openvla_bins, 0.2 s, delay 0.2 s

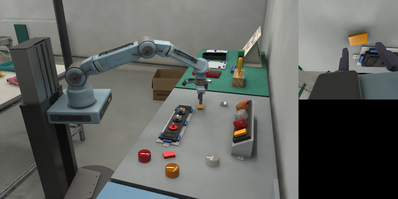R 298 -12 1557, 4 90 43, -7 43 -90, 60. Base. Camera 719, -4 -90 -42

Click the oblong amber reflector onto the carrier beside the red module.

129 139 132 128 126 127 213 128 128 128
